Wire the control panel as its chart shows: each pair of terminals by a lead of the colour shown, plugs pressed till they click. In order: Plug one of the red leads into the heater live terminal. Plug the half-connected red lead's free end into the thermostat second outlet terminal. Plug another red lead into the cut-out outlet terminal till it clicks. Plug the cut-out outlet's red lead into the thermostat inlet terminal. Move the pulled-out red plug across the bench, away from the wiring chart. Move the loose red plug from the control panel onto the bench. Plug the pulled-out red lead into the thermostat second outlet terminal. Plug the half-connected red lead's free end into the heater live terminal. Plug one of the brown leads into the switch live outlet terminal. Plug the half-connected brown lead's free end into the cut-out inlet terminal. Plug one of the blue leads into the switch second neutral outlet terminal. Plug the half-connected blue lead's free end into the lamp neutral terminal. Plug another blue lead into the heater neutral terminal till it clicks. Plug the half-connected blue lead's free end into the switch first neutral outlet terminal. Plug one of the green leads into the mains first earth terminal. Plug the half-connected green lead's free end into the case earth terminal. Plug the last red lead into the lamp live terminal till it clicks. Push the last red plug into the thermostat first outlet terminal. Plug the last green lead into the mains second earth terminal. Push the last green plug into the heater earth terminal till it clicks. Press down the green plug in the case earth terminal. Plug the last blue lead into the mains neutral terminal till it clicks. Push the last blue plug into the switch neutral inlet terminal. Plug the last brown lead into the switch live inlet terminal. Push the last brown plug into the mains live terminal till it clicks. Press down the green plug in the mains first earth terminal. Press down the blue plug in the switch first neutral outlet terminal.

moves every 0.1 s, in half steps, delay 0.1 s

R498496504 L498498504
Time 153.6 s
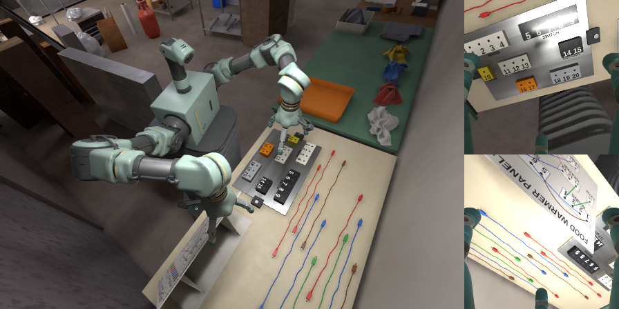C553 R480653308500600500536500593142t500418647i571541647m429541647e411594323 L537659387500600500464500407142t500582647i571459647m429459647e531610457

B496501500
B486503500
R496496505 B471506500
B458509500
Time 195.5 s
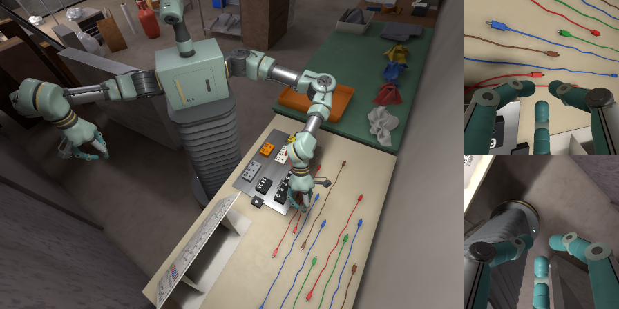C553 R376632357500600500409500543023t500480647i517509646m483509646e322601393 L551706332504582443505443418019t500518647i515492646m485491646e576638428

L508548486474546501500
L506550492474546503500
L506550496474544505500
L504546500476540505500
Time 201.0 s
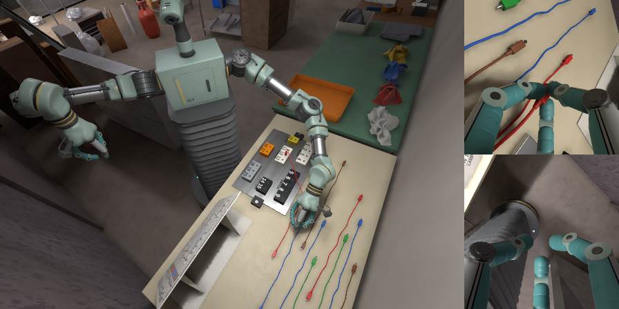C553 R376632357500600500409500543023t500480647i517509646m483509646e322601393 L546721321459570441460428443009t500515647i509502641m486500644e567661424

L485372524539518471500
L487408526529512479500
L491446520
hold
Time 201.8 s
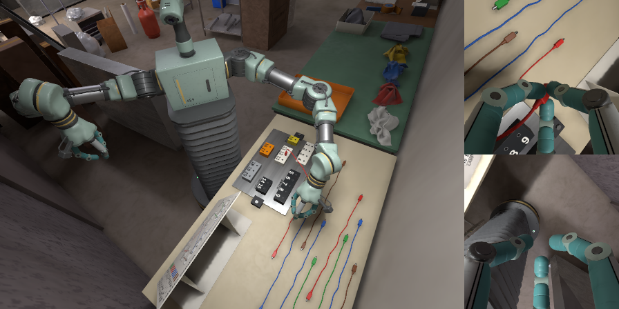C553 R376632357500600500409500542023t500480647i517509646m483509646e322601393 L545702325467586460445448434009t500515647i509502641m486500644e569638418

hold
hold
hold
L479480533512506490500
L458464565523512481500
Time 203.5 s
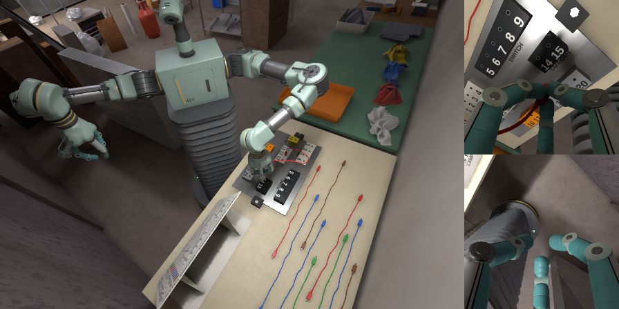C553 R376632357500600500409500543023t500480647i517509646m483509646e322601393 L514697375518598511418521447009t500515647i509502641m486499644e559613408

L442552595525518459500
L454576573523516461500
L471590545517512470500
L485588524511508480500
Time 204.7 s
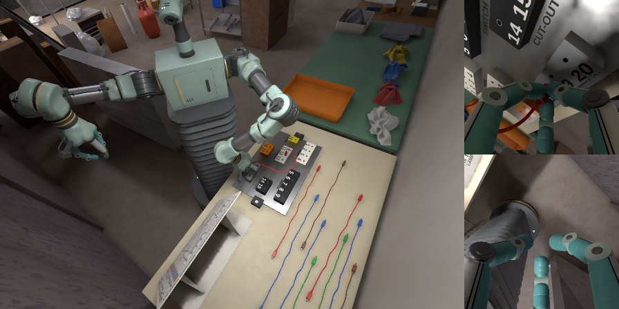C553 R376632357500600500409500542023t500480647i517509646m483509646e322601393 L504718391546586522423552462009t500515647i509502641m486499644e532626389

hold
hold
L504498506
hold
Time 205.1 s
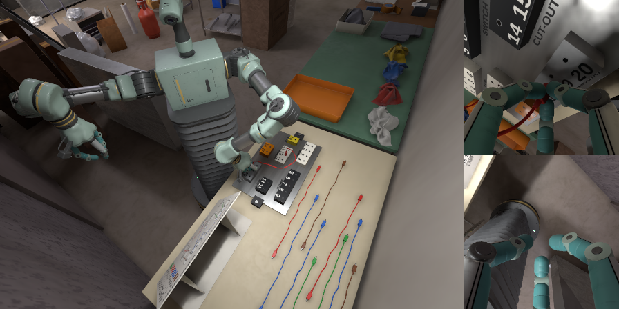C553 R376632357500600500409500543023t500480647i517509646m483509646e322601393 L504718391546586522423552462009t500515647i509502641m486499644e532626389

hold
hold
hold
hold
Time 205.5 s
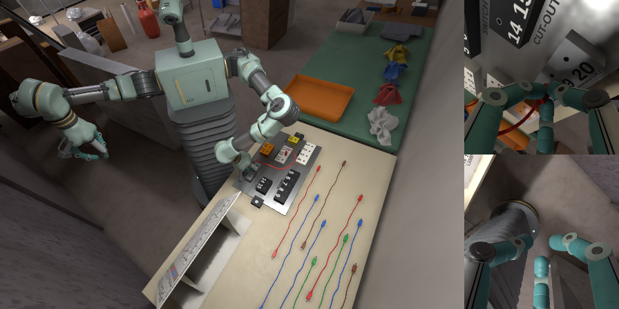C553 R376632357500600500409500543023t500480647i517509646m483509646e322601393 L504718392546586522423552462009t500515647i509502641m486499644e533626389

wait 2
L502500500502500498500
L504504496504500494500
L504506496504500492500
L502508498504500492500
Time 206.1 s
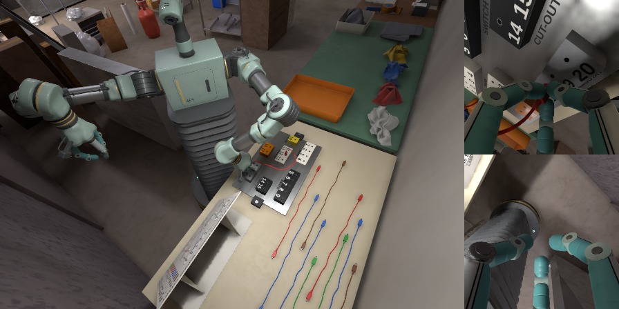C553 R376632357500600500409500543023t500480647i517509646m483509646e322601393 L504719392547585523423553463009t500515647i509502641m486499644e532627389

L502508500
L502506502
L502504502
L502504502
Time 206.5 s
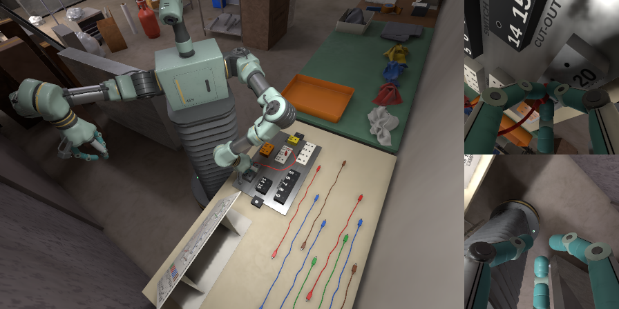C553 R376632357500600500409500543023t500480647i517509646m483509646e322601393 L505720391550583525425556464009t500515647i509502641m486499644e530628388

L502506502
L502508502
L500510504t500501500
L500510504
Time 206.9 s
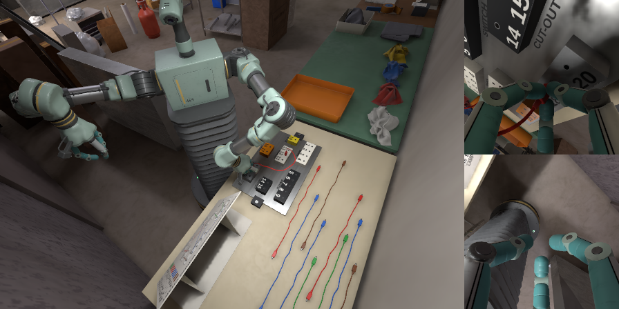C553 R376632357500600500409500542023t500480647i517509646m483509646e322601393 L505721391550583525425556464009t500515647i509501641m486499644e529629388

L502510504
hold
hold
hold
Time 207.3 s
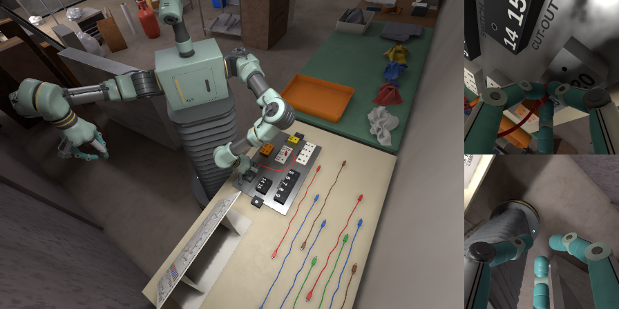C553 R376632357500600500409500543023t500480647i517509646m483509646e322601393 L505722391550583525426556464010t500516647i509501641m486499644e529629388

L502504504
hold
L502508504
L502510504
L502512504
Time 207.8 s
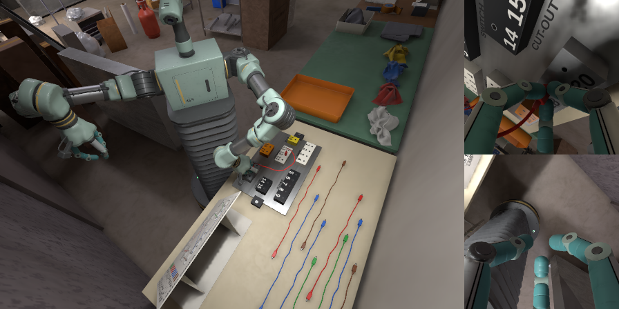C553 R376632357500600500409500543023t500480647i517509646m483509646e322601393 L505722391550583525426556464010t500516647i509501641m486499644e529629388

L502512504
L502512504
L504512504
L504512504
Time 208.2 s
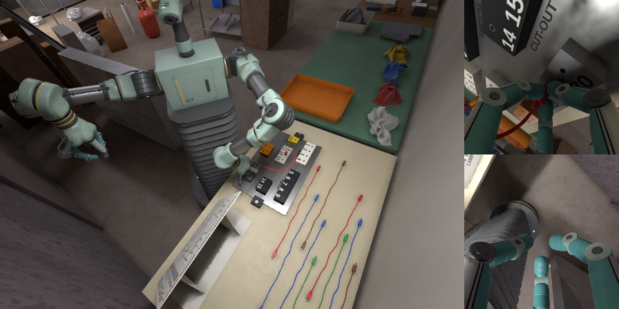C553 R376632357500600500409500543023t500480647i517509646m483509646e322601393 L504723391550583525426556464010t500516647i509500641m487498644e529630388

hold
hold
hold
hold
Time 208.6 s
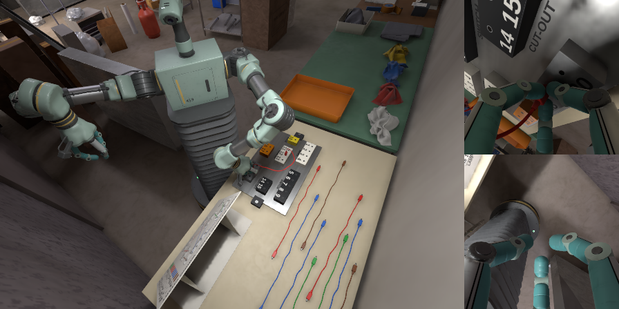C553 R376632357500600500409500543023t500480647i517509646m483509646e322601393 L504724391550583525426556464009t500515646i509501641m487498644e529631388

E508503
E531511
Lt500500501 E565524
E599536
E623545
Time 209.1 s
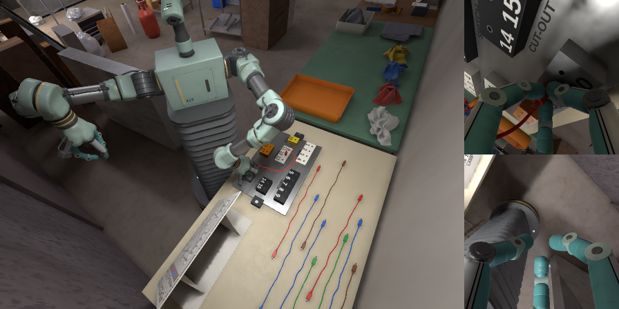C553 R376632357500600500409500543023t500480647i517509646m483509646e322601393 L504724391550583525426556464009t500515647i509501641m487498644e529631388

E629547
E618543
E589533
hold
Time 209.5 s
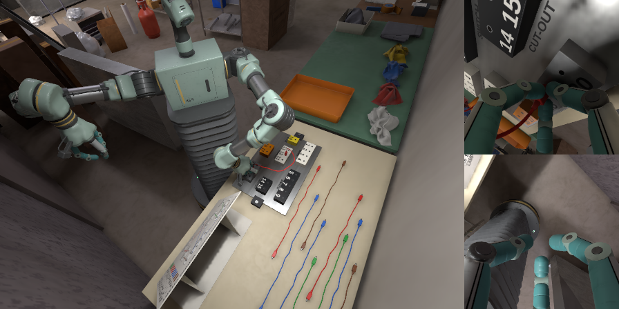C553 R376632357500600500409500543023t500480647i517509646m483509646e322601393 L504724391550583525425556464008t500514647i509501641m487498644e529631388

hold
hold
hold
hold
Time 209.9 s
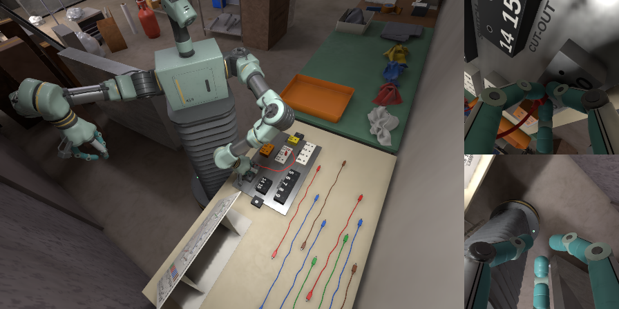C553 R376632357500600500409500543023t500480647i517509646m483509646e322601393 L504724391550583525425556464008t500514647i509501641m487498644e529631388

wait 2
L503502503t500501500i490502495m510502496
L503496503t500501500i498500499m502501499
L497484500i501499500m499499500
L492470497t500502500i502499500m498499500
L485442495t500503500i502498500m498498500
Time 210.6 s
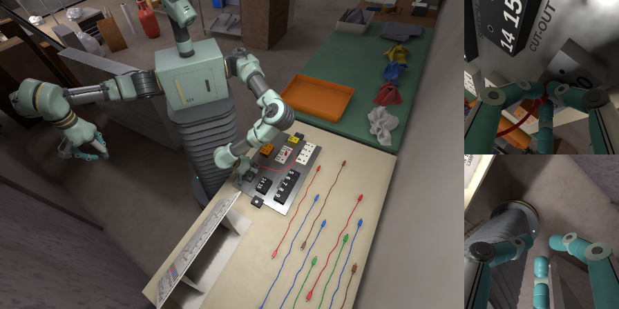C553 R376632357500600500409500542023t500480647i517509646m483509646e322601393 L504722391550583525425556464012t500516647i511500642m484498644e529629388

L483412494
L489384497t500503500i502497502m500498501
L499368501i503495503m500497502
L507362504i504494504m500496502
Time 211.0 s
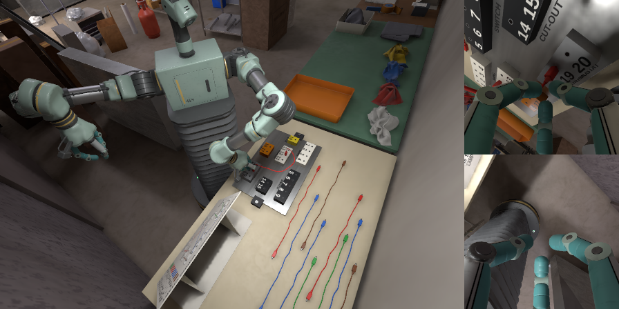C553 R376632357500600500409500543023t500480647i517509646m483509646e322601393 L502707390550583525425556464017t500519647i513497643m484495645e529617388

L513366507i503494503m500496501
L515380510i503496502
L515396510
L511420509m499499501
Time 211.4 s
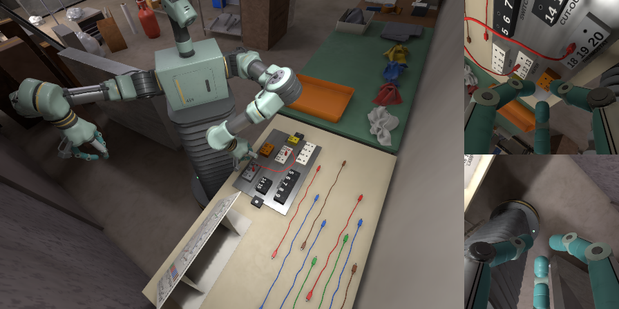C553 R376632357500600500409500543023t500480647i517509646m483509646e322601393 L504689390550583524425556464021t500520647i516492646m484491646e531605392

L508440506
L506464506i500499500
hold
hold
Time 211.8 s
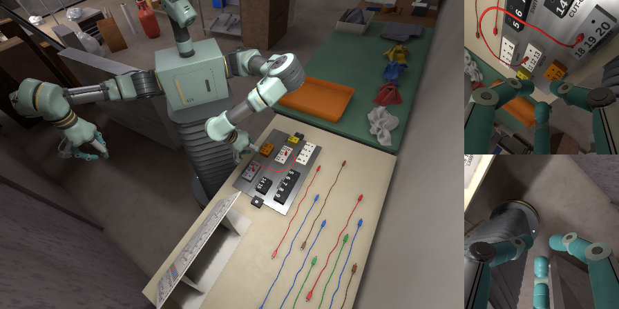C553 R376632357500600500409500542023t500480647i517509646m483509646e322601393 L505680391550583525425556464023t500520647i516491646m483491647e533596396

hold
hold
B503496501
B511487503
B520475505
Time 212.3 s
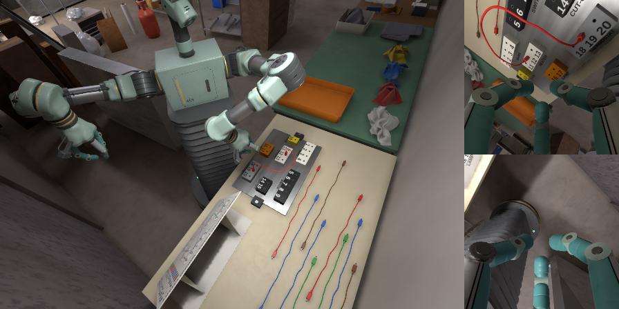C553 R376632357500600500409500542023t500480647i517509646m483509646e322601393 L505680391550583525425556464023t500520647i516490646m483491647e533595396

B525468506
B524470505
B517480503
hold
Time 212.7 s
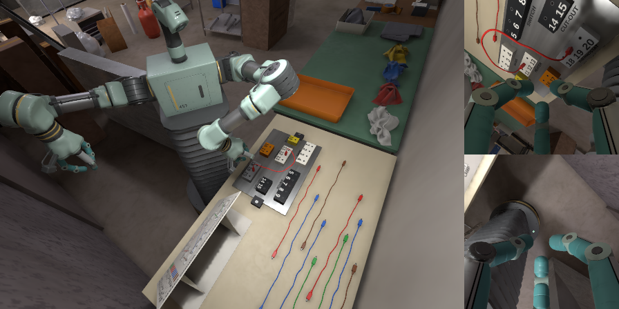C553 R369633343500600501409500541023t500480647i517509646m483509646e315601379 L497680379550583526426556463023t500520647i516490646m483491647e525596386

hold
L517494525
hold
hold
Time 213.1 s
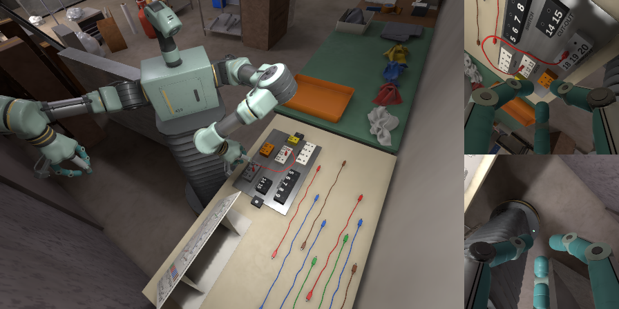C553 R369631344500600499409500541023t500480647i517509646m483509646e314601377 L498679380549583525426555462023t500520647i516490646m483491647e525595384

hold
hold
hold
hold
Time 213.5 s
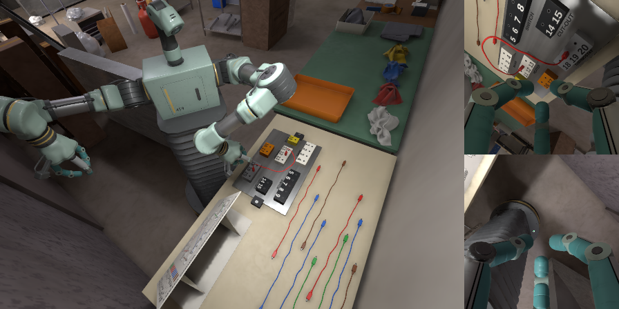C553 R367633341500600501409500541023t500480647i517509646m483509646e314601377 L496680377550583526426556463023t500520647i516490646m483491647e524596384

hold
hold
hold
hold
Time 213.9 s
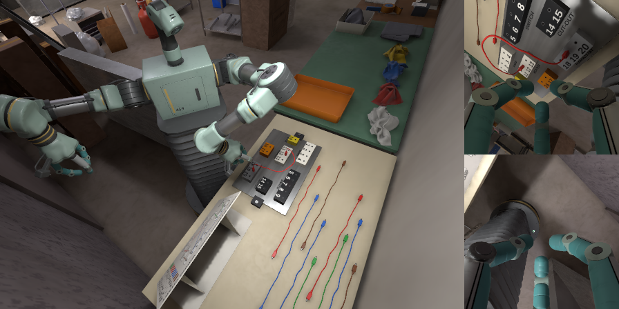C553 R368632343500600500409500541023t500480647i517509646m483509646e314601377 L496680379550583526426556462023t500520647i516490646m483491647e524595384

L514502501498488504500t500498500i499501501m502501500
L531504504494478508500t500496498i496502498m506503497
L549506506491464514500t500498500i499501500m502500500
R507494507 L556508508489458515500
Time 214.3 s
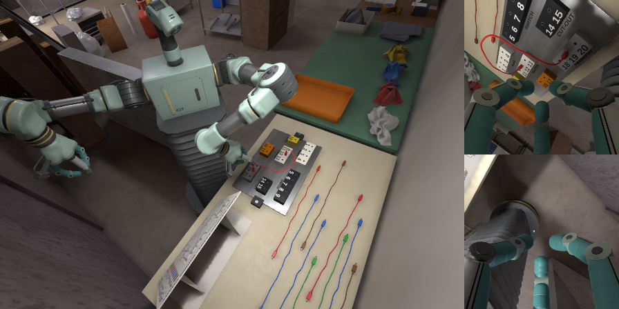C553 R367633342501600500409500541023t500480647i517509646m483509646e314601377 L497680378547584527427555459020t500518647i515491647m484492647e527596385

L556510508488454516500
L554510505487454515500
L551508505485454514500
L551508505484454512500
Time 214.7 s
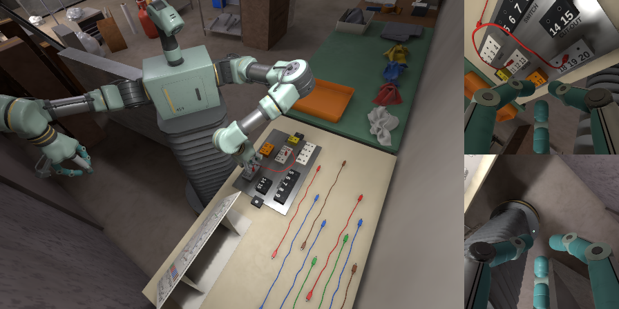C553 R368632342500600500409500541023t500480647i517509646m483509646e314601377 L506682379533589531435545439019t500517647i515491646m485491647e541600393

L552508507484452512500
L552510507483452511500
L553510508483452511500
L553510508481452509500
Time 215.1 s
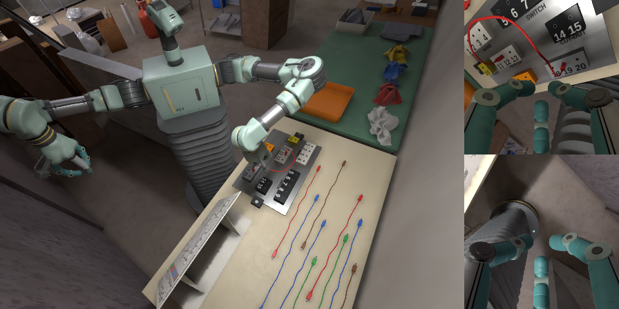C553 R368632342500600500409500541023t500480647i517509646m483509646e314601377 L513684379519593530450536421019t500517647i515491646m485491647e554604403

L553508508480454508500
L551508508481454506500
L551508508480454505500
L551510508481452503500
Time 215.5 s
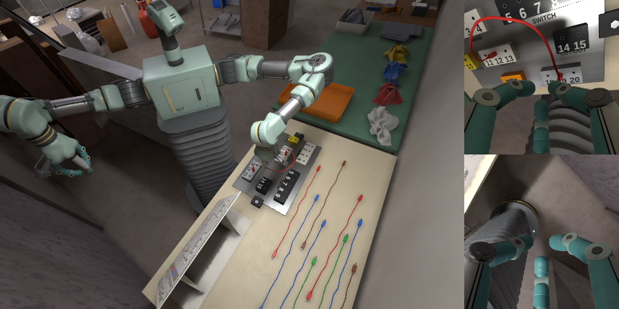C553 R368632342500600500409500541023t500480647i517509646m483509646e314601377 L521685380507597524471525408019t500517647i515491646m485491647e564608415

L551510508480452502500
L551510508480452502500
L551510508479452500500
L549510509480452499500
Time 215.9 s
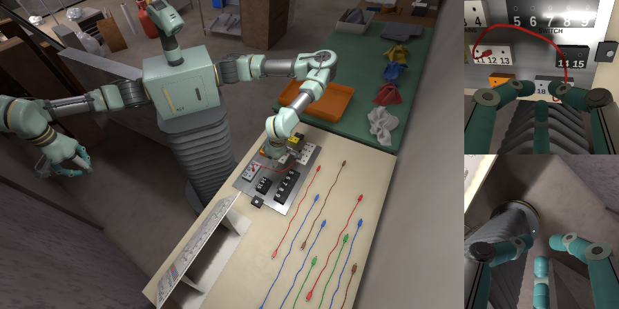C553 R368632342500600500409500541023t500480647i517509646m483509646e314601377 L529687380500599514496514401019t500517647i515491646m485491647e570612426

L548510508480454496500
L548508508480454496500
L548508508479454495500
L548508508480452493500
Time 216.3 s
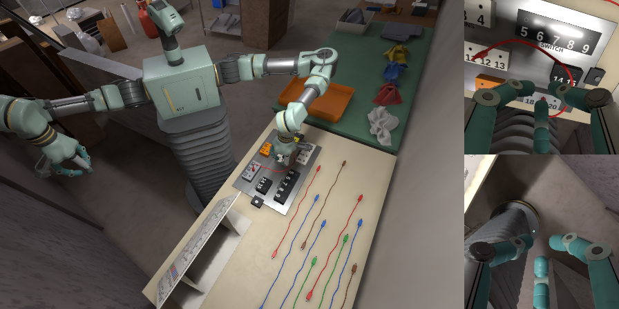C553 R368632342500600500409500541023t500480647i517509646m483509646e314601377 L537690381499600502524502403019t500517647i515491646m485491647e575617440

L548510508481452491500
L548510508481452491500
L546510506482452489500
L546510506482454489500
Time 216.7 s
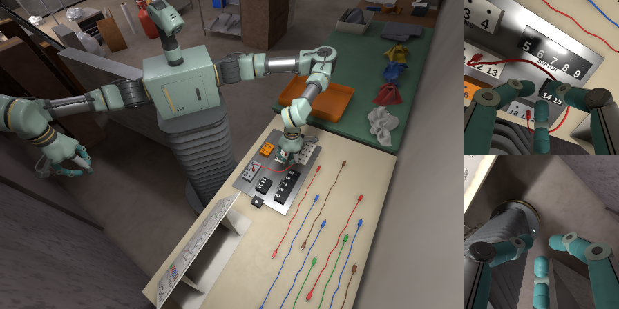C553 R368632342500600500409500541023t500480647i517509646m483509646e314601377 L545691382504600492549491413019t500517647i515491646m485491647e577621448

L546510506484454488500
L546510506485454487500
L546510506486452485500
L545508505486452485500
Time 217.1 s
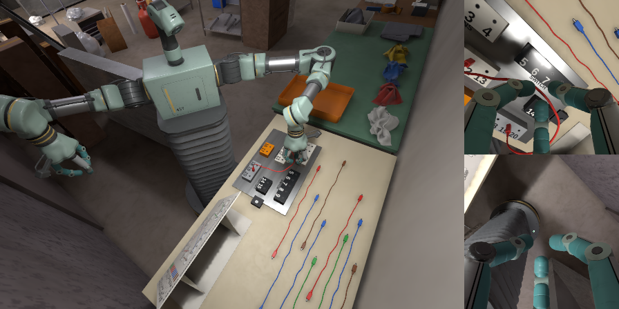C553 R368632342500600500409500541023t500480647i517509646m483509646e314601377 L552693382512598486566481427019t500517647i515491646m485491647e578623451

L545508505487452482500e501500501
L546510506488452481500
L546510506489454483500
L545510505491454481500
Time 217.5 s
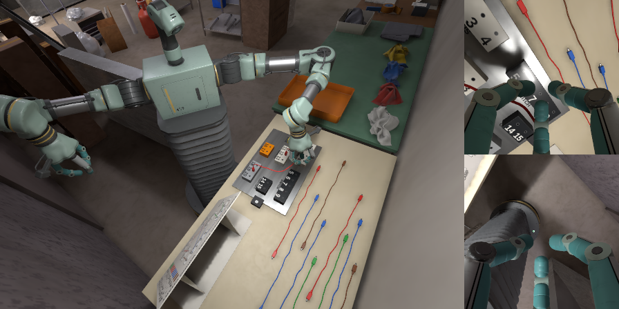C553 R368632342500600500409500541023t500480647i517509646m483509646e314601377 L561695383527595484581469451019t500517647i515491646m485491647e578623452

L545512505491454481500
L545512505492452480500
L544512503495452480500
L544514503495452480500
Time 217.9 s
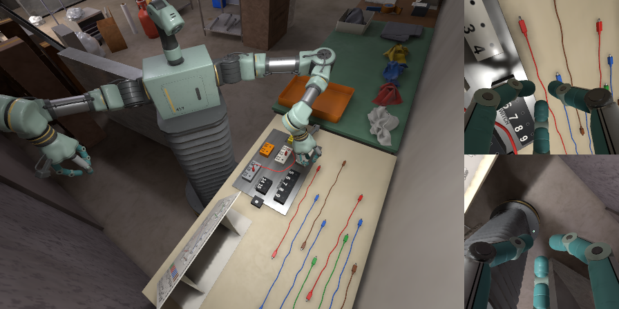C553 R368632342500600500409500541023t500480647i517509646m483509646e314601377 L567697383538592487587460471019t500517647i515491646m485491647e578624450

L542516502497452479500
L542518502497452479500
L541522503500452479500
L541524503502454479500
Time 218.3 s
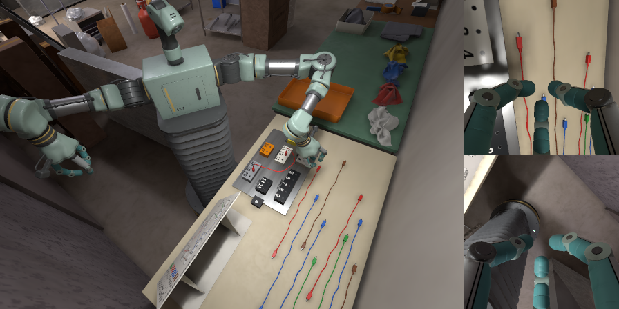C553 R368632342500600500409500541023t500480647i517509646m483509646e314601377 L575700384550587497587450495019t500517647i515491646m485491647e577625444

L538528503502454479500e482508433
L537530502504454480500
L533532500504452480500
L528536501507452480500
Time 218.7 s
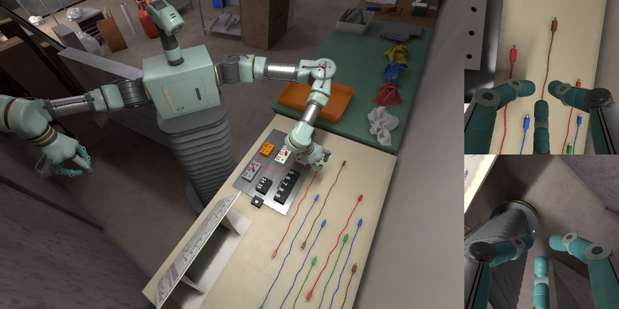C553 R368632342500600500409500541023t500480647i517509646m483509646e314601377 L581704384558581512579441516019t500517647i515491646m485491647e575627435

L523540501507452480500
L517544501509454481500
L513546499509454481500
L507548499511454482500
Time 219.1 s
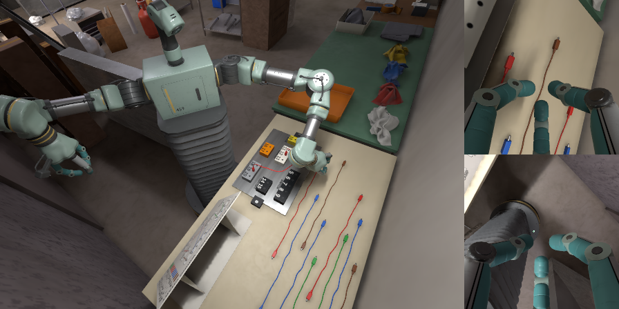C553 R368632342500600500409500541023t500480647i517509646m483509646e314601377 L586710384560574531566432533019t500517647i515491646m485491647e571631424

L504550499512452484500
L501550499512452484500
L501550499513454485500
L500550500512456486500
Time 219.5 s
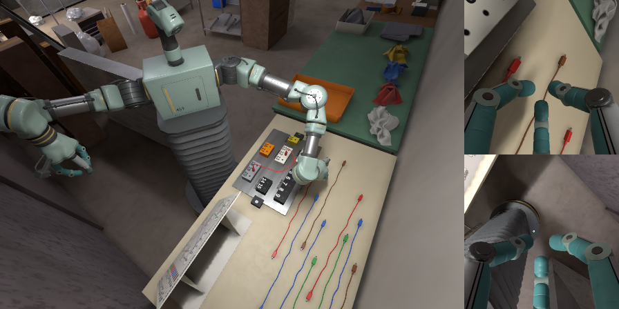C553 R368632342500600500409500541023t500480647i517509646m483509646e314601377 L587718384556565551549424543019t500517647i515491646m485491647e564639412

L500548500510464491500
L499542501507472493500
L499528501504484496500
hold
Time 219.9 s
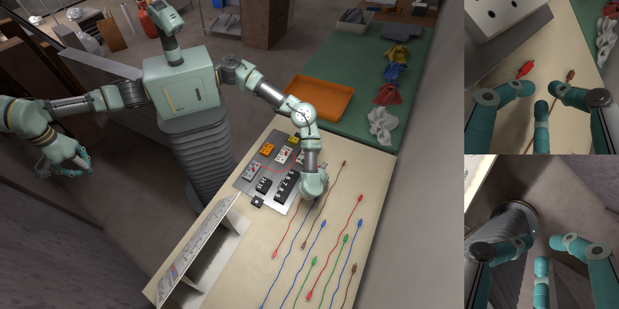C553 R368632342500600500409500541023t500480647i517509646m483509646e314601377 L587727384547558567533418547019t500517647i515491646m485491647e553652402

hold
hold
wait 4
L499498501
hold
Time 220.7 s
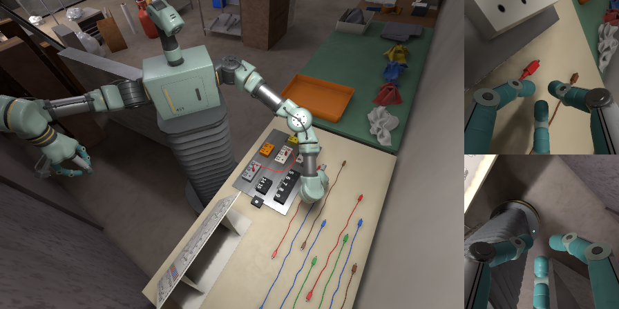C553 R368632342500600500409500541023t500480647i517509646m483509646e314601377 L586728384546557568532418547019t500517647i515491646m485491647e552652401

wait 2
L502498520
L505500538
L509504557499500501500
L511508563
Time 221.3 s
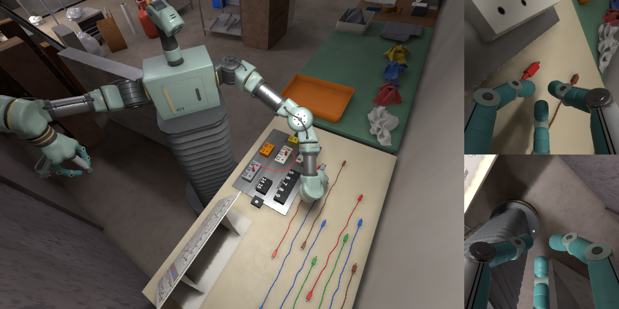C553 R368632342500600500409500541023t500480647i517509646m483509646e314601377 L587728386546557568532418547019t500517647i515491646m485491647e554652403

L509516551
L507522531
L511522509
L519518494
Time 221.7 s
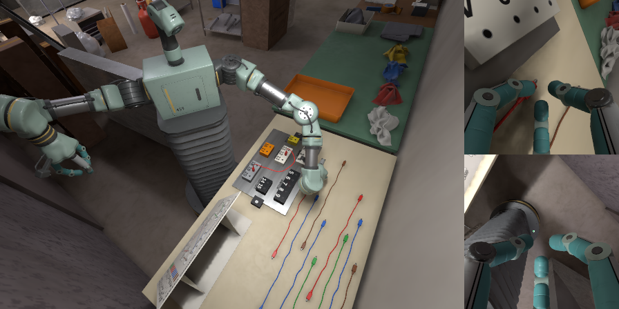C553 R368632342500600500409500541023t500480647i517509646m483509646e314601377 L588731394545558568532418548019t500517647i515491646m485491647e559653409

L520518490
L517520492
L509518498i498496501
Li499495502
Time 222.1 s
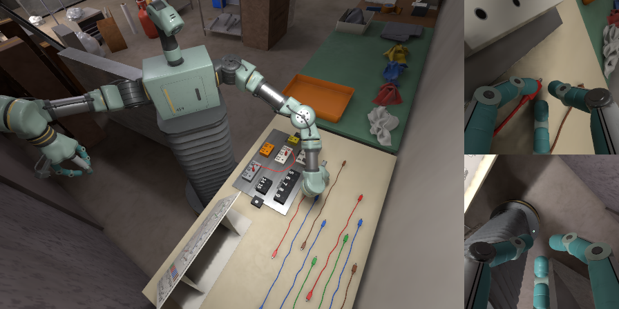C553 R368632342500600500409500541023t500480647i517509646m483509646e314601377 L591734393545558568532418548018t500517647i516497645m485491647e556655407

Li498491502
Li498489502
Li498487502
Li498486503m499498500
L503498500i498485503m499497500
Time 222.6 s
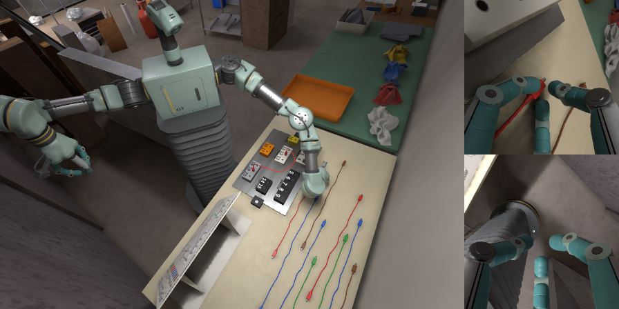C553 R368632342500600500409500541023t500480647i517509646m483509646e314601377 L591734392545558568532418548017t500517647i517499645m485493646e555656407

L499484496i499491502
L491470484i499493501m498496501
L479464468m499498501
L472464461501500499500i500500499m500501501
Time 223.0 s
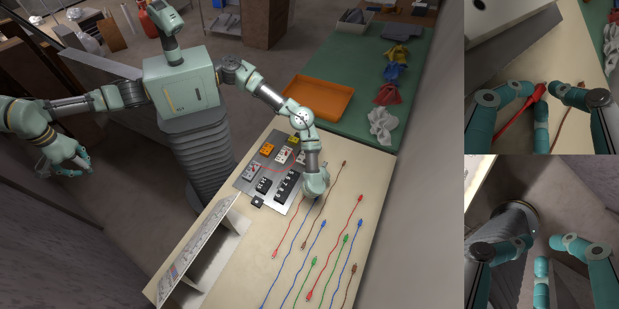C553 R368632342500600500409500541023t500480647i517509646m483509646e314601377 L591733391545558568533418548020t500517647i515488648m485490646e556655406

L471470462i501504499m500501500
L479478471
L488486484
hold
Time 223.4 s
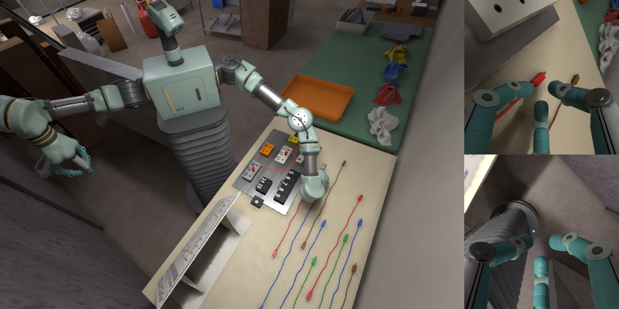C553 R368632342500600500409500541023t500480647i517509646m483509646e314601377 L587729385546557568532418547020t500517647i515490647m485491647e553653402

hold
hold
hold
L501496504497510500500
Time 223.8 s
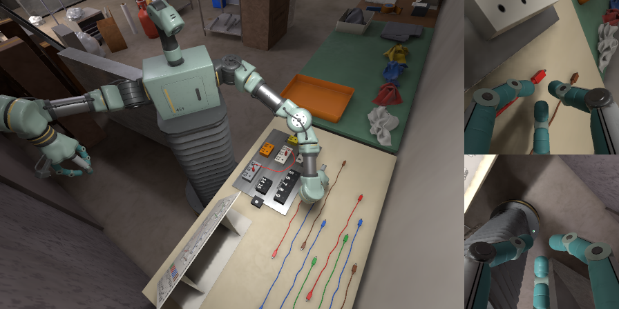C553 R368632342500600500409500541023t500480647i517509646m483509646e314601377 L587728384546557568532418547020t500517647i516491647m485491647e552653401

L503496506496518501500
L504496507496518501500
hold
hold
